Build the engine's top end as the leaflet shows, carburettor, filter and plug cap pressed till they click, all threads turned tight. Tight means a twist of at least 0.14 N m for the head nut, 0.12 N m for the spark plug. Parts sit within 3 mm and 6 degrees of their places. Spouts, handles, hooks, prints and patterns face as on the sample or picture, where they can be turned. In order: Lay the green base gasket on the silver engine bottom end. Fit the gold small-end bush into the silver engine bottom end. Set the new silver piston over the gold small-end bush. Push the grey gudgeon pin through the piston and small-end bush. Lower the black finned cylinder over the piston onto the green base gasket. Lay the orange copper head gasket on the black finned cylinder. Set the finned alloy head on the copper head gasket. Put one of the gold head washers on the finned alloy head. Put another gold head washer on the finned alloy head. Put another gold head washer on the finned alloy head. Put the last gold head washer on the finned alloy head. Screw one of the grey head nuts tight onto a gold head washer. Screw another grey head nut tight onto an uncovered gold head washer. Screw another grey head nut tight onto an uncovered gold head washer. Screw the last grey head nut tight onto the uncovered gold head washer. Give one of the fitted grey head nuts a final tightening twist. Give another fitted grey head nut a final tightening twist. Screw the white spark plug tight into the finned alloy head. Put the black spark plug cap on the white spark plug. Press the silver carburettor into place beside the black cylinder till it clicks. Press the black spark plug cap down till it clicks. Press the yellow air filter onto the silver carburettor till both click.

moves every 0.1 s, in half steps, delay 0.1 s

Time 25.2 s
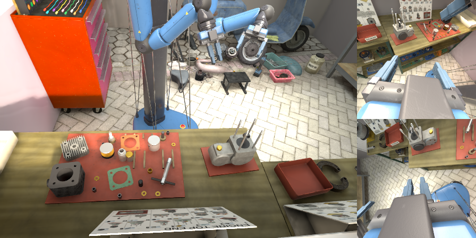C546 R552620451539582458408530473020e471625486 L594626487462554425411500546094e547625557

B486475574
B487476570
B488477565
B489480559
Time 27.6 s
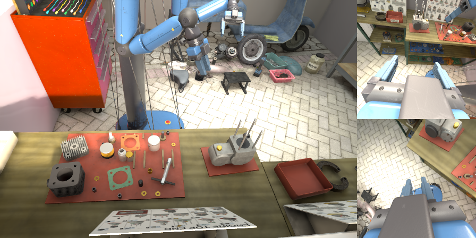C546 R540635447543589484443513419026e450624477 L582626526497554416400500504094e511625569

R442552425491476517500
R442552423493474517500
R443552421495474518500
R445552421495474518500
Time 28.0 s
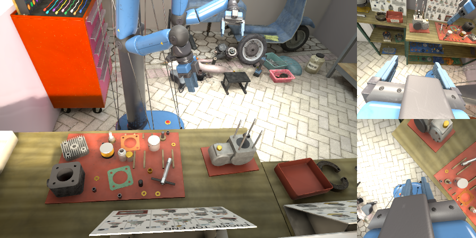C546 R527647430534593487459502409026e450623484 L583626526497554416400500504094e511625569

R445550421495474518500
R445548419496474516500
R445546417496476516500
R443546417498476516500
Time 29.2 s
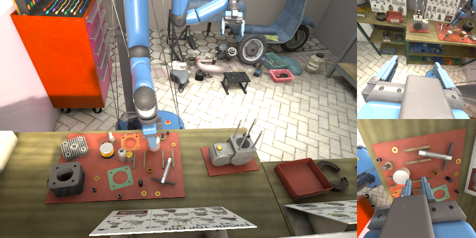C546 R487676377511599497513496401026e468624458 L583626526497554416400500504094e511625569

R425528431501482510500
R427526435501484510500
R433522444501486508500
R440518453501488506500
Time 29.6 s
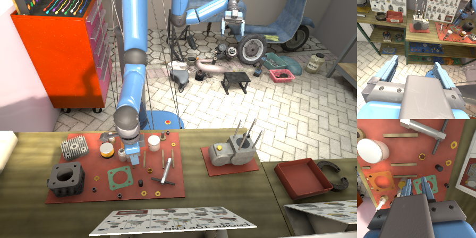C546 R470683362504600499526498404026e466620442 L583626526497554416400500504094e511625569

R451516463499490506500
R461514474499492506500
R478514487
R493514495
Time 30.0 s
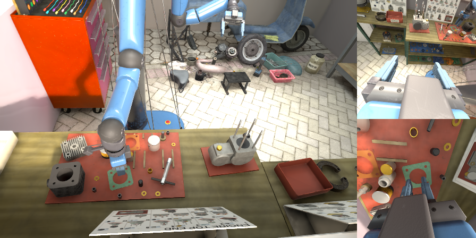C546 R459687354500600500534500406026e463616433 L583626526497554416400500504094e511625569

R498510498
R500502498
hold
hold
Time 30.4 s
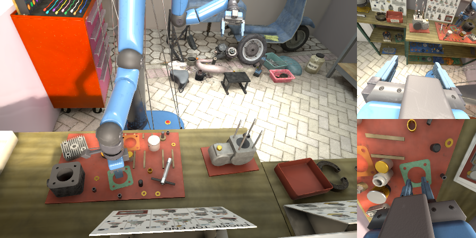C546 R458690353500600500534500406026e463616431 L583626526497554416400500504094e511625569

hold
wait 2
R500516500
R500532500
R500536500
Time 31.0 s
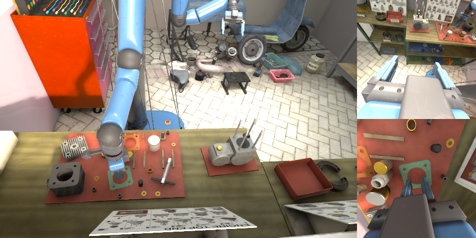C546 R458692353500600500534500406026e463616431 L583626526497554416400500504094e511625569

R500530500
R500524500
R500516500
R500508500
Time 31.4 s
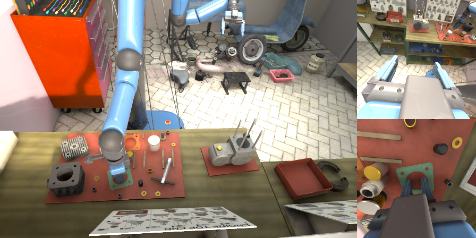C546 R458699353500600500534500406026e463614429 L583626526497554416400500504094e511625569

hold
hold
R500500500500500498508
hold
hold
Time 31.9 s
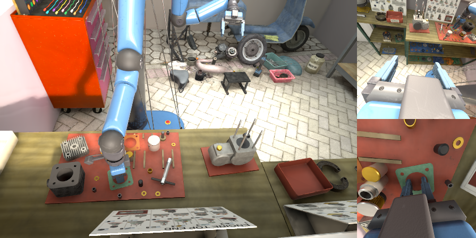C546 R458699353500600500534500406026e463614428 L583626526497554416400500504094e511625569

hold
hold
hold
R500498500
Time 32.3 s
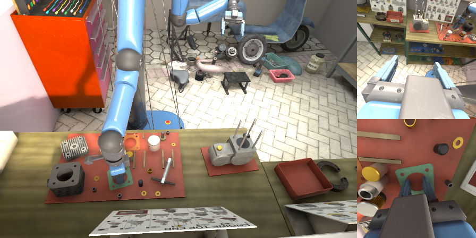C546 R458699353501600500534500406033e463614428 L583626526497554416400500504094e511625569

R500492500
R500484500
R500478502
R500476502
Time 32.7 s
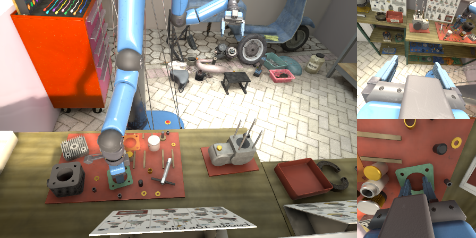C546 R458697353501600500534500406033e463614429 L583626526497554416400500504094e511625569

R500480500
R500486500
hold
R500498500
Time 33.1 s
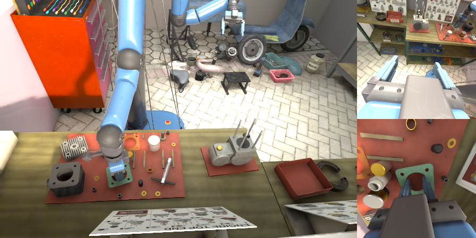C546 R458693353501600500534500406033e463615430 L583626526497554416400500504094e511625569

hold
hold
R508486503
R521470511
R539456522500502500500
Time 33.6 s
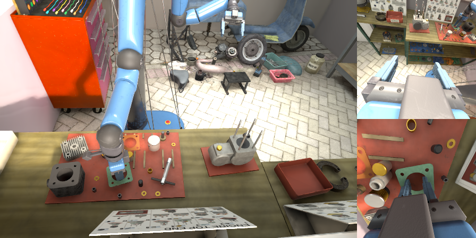C546 R459692353501600500534500406033e463616431 L583626526497554416400500504094e511625569

R556448530500504500500
R571446537500504500500
R579448538
R583452538500504500500
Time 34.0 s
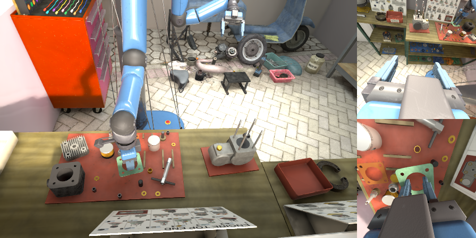C546 R471681359500600500532500405033e467619439 L583626526497554416400500504094e511625569

R587456539
R588456535502504498500
R588456531502506498500
R591454525
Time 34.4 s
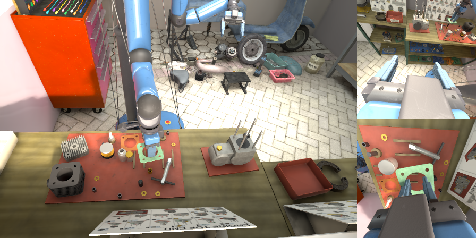C546 R489670368500600500530500404033e472621445 L583626526497554416400500504094e511625569

R592454521500504498500
R592456517500506498500
R595456514
R596458510502504498500
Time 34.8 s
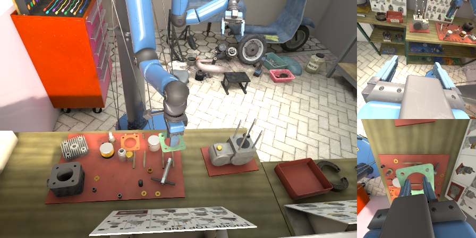C546 R510660373501600499526499403033e478620444 L583626526497554416400500504094e511625569

R594460510502504498500
R596460508500504500500
R596462508500504500500
R596464506
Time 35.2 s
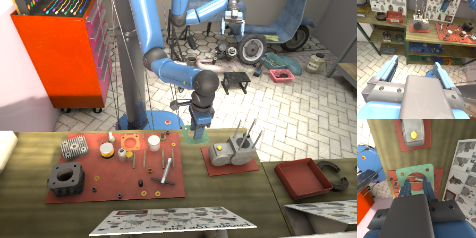C546 R531651375500600500523500403033e488616438 L583626526497554416400500504094e511625569

R598464506500502498500
R598466508500504498500
R598472510500504498500
R598480510
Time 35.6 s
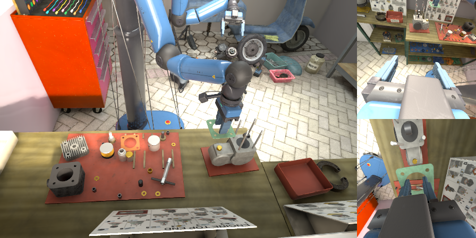C546 R553643377501600500520500402033e501608433 L583626526497554416400500504094e511625569

R594488510500502500500
R583494510
R571496510498502498500
R557496510
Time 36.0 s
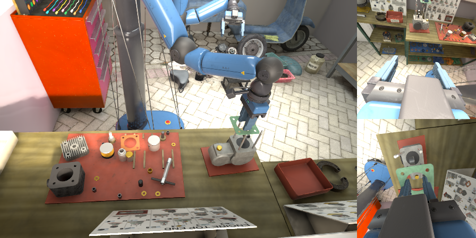C546 R574641379500600500519500402033e514599430 L583626526497554416400500504094e511625569

R545498511500502498500
R525504506
R512510502
R504508501
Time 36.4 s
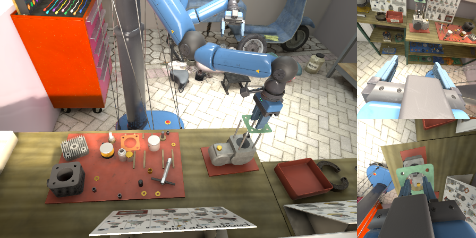C546 R584641381501600500517500402033e521593430 L583626526497554416400500504094e511625569

R500502500
hold
hold
hold
hold
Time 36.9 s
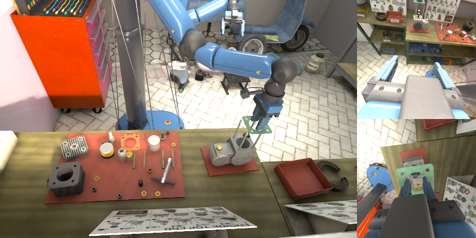C546 R585642381502600500517500401033e521593430 L583626526497554416400500504094e511625569

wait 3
R489500504500498498500
R483502508502494498500
R483506508502494498500
R489508504
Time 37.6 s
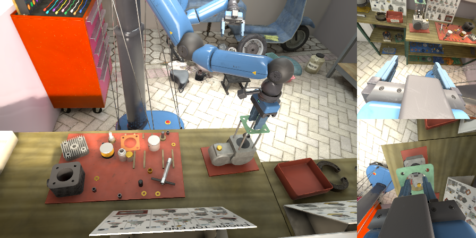C546 R582642382503600501520500402033e519595430 L583626526497554416400500504094e511625569

R494512501
R500514500
R502514500
R500512502
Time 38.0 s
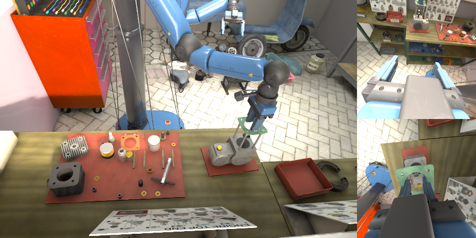C546 R581645383503600501520500402033e517597431 L583626526497554416400500504094e511625569

hold
hold
hold
hold
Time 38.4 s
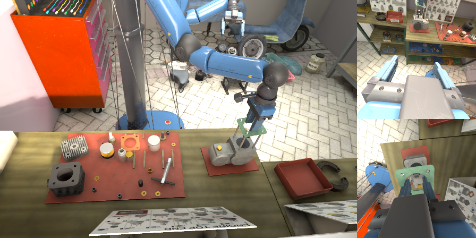C546 R581646383503600501520500402033e517597431 L583626526497554416400500504094e511625569

hold
R500492500
R500484500
R500480500
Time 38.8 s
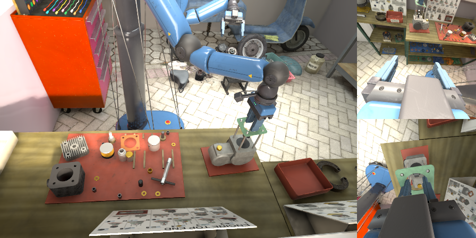C546 R581645383503600501520500402033e517597431 L583626526497554416400500504094e511625569

R500480500
R507482497500502500500
R513488496500504502500
R515494494497504504500
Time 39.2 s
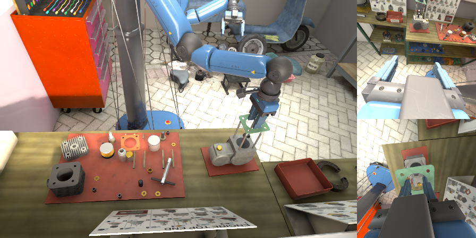C546 R582641382503600501519500402033e518596430 L583626526497554416400500504094e511625569

R513498494498504502500
R507500497
hold
hold
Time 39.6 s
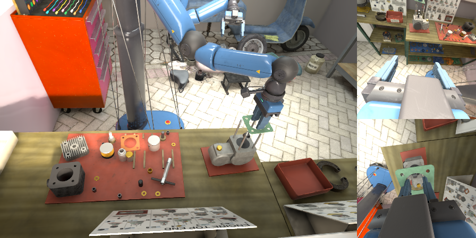C546 R585641381502600500517500401033e521593430 L583626526497554416400500504094e511625569

hold
hold
R500500500
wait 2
R489504504499498510500
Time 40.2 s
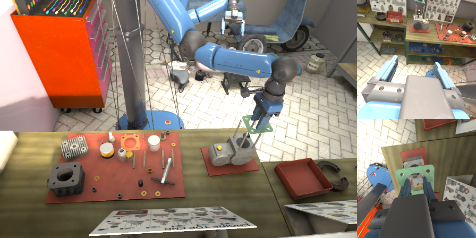C546 R585641381502600500517500401033e521593430 L583626526497554416400500504094e511625569

R481510507498494516500
R485512508498494514500
R491512505499496510500
R496512501
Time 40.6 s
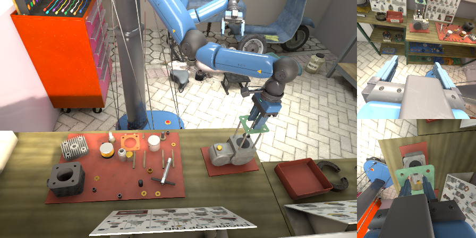C546 R582643382493600499520500402033e522593430 L583626526497554416400500504094e511625569

R500514502
R500514502
R500512500
hold
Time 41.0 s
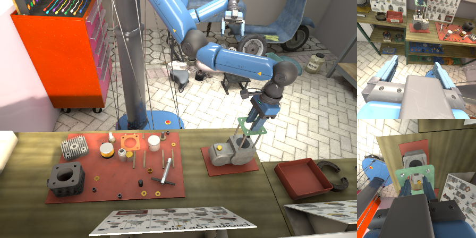C546 R581646383491600498521500402033e522593431 L583626526497554416400500504094e511625569

hold
R500500500
hold
hold
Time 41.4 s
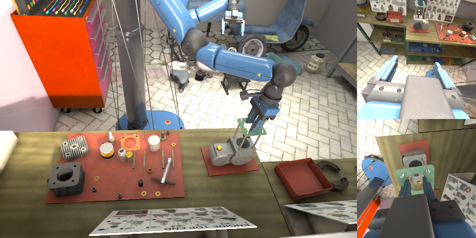C546 R581647383491600498521500402033e522593431 L583626526497554416400500504094e511625569

hold
R500512500500502498500
R500526500501502496500
R500538500501502494500
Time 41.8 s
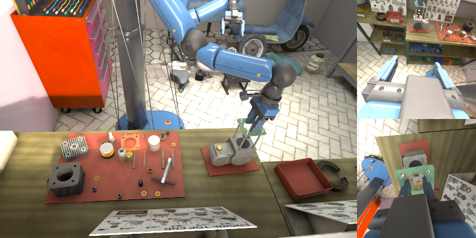C546 R581648383492600498520500402033e522593431 L583626526497554416400500504094e511625569

R500546500501502492500
R500548500501502492500
R500546500501504494500
R500538500501504494500
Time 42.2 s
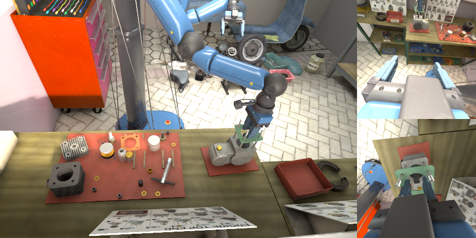C546 R581658383497600499519500402033e519595431 L583626526497554416400500504094e511625569

R500526500
hold
R500502500
hold
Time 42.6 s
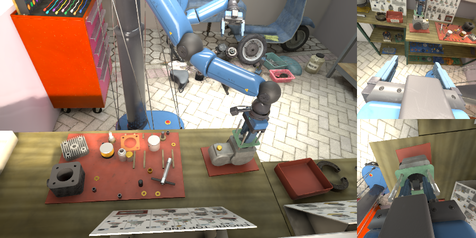C546 R581664383499600500518500402033e519596431 L583626526497554416400500504094e511625569

hold
hold
R500502500500500498500
R500506500
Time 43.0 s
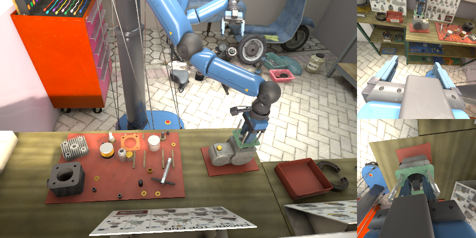C546 R581664383499600500518500402033e519596431 L583626526497554416400500504094e511625569

R500510500500500498500
R500510500
R498512500
R500514500
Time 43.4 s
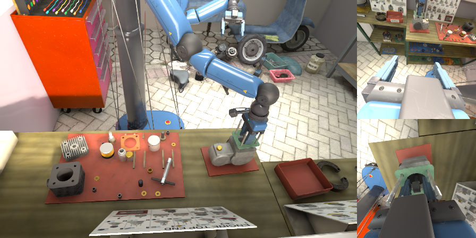C546 R581666383501600500518500402033e518596431 L583626526497554416400500504094e511625569

R500520500
R500524502
R500520500
R500514500
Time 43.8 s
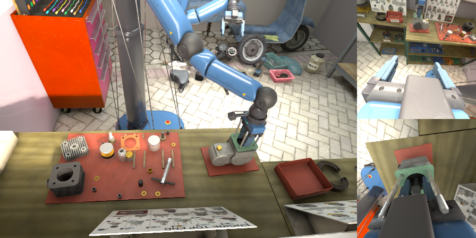C546 R581670383501600500518500402033e519596431 L583626526497554416400500504094e511625569

hold
hold
hold
R500500500500500500490
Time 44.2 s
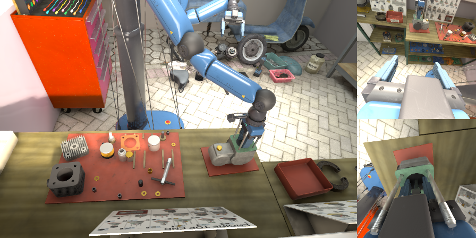C546 R581672383501600500518500402033e519595430 L583626526497554416400500504094e511625569

R500500500500500500490
R500500500500500500490
hold
R500500500500500500490
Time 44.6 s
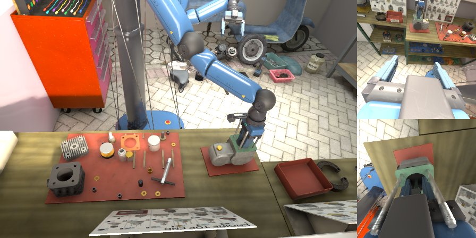C546 R581672383501600500518500402024e519595430 L583626526497554416400500504094e511625569

hold
hold
hold
R500500500500500500504
hold
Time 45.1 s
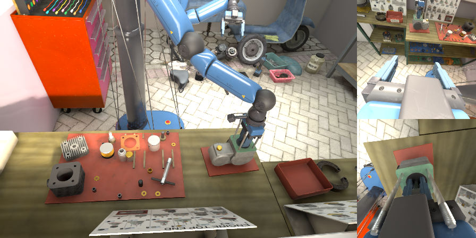C546 R581672383501600500518500402020e519595430 L583626526497554416400500504094e511625569

hold
R498490500
R498480500
R500470500
R500460500
